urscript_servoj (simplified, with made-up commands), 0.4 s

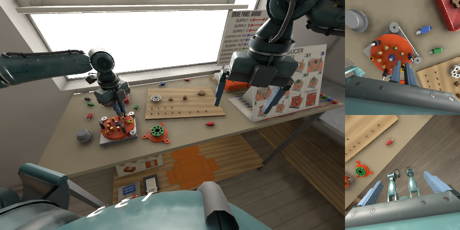R joints 116 30 -92 101 -66 96 -107, 408 -86 219, 0 0 -100, 0 -100 0, 110. L joints 112 66 -113 108 98 -85 -68, 427 327 80, 0 -1 -100, 95 -31 0, 11. Torso joints 392. Base. Camera 109 22 425, 71 19 -68, 26 -97 0
right: servoj([2.0162, 0.5159, -1.5991, 1.7698, -1.1519, 1.6797, -1.8698])
right: rq_move(0)
left: servoj([1.9533, 1.1542, -1.9692, 1.8877, 1.7066, -1.4774, -1.1858])
left: rq_move(230)
set_torso([0.392])
set_base([0.000, 0.000, 0.0000])

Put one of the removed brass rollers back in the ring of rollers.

left: servoj([1.9414, 1.1490, -1.9734, 1.8891, 1.6940, -1.4694, -1.1883])
left: rq_move(236)
set_base([0.000, 0.000, 0.0001])
